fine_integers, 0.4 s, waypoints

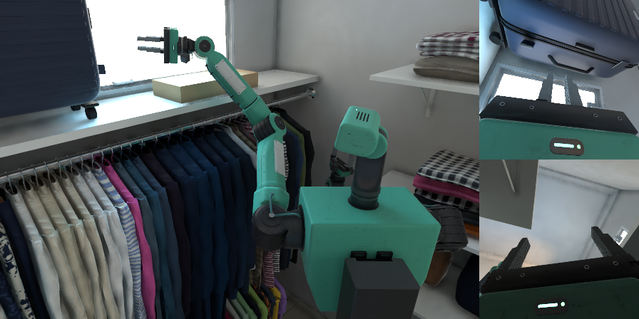R 713 -136 503, -6 -7 100, 93 36 8, 110. L 421 674 1003, -21 97 10, -11 -12 99, 19. Camera -723 320 1096, 91 2 -41, 2 -100 -1
71325,-13591,50268,936,-75,-12015,11000,42120,67420,100280,3627,-20400,-22789,1945

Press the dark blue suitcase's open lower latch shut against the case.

71356,-13552,50259,944,-67,-12014,11000,43275,76186,95852,3915,-24520,-16799,1945
